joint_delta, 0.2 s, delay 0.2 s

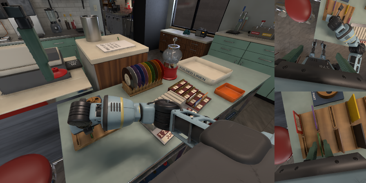R joints 81 12 -71 87 39 -90 66, 561 -23 57, 40 -1 -92, 0 -100 0, 22. L joints 138 16 -69 92 -59 115 -92, 362 48 465, 0 0 -100, 0 -100 0, 110. Torso joints 464. Base. Head -32 38. Camera 150 -46 554, 67 -42 -62, -53 -85 0

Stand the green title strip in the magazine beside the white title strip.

R492500496494492511500500 B500500500
